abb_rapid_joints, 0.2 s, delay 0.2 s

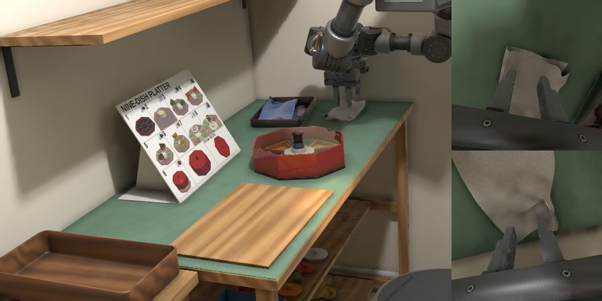R joints 10 6 -16 94 22 -99 69, 484 -245 56, 8 -6 -99, 96 26 7, 30. L joints 31 -9 -48 70 -80 -71 54, 417 -81 57, 9 -15 -98, 96 27 5, 31. Torso joints 907. Base. Camera -870 1877 695, 65 -69 -31, -74 -66 -10
T_ROB_R: MoveAbsJ [10.3,5.6,-16.4,93.7,22.4,-99.0,68.5], vmax, fine, tool0;
T_ROB_R: g_MoveTo 29.6;
T_ROB_L: MoveAbsJ [30.9,-8.9,-47.7,69.5,-80.2,-71.1,54.2], vmax, fine, tool0;
T_ROB_L: g_MoveTo 30.8;
Set_torso [906.6];
Set_base [0.0,0.0,0.0];

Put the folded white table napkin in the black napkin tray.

T_ROB_R: MoveAbsJ [6.6,7.8,-17.5,98.6,23.0,-100.5,69.4], vmax, fine, tool0;
T_ROB_L: MoveAbsJ [29.8,-9.2,-48.2,70.4,-80.9,-72.4,55.4], vmax, fine, tool0;
Set_base [-0.1,0.0,0.0];
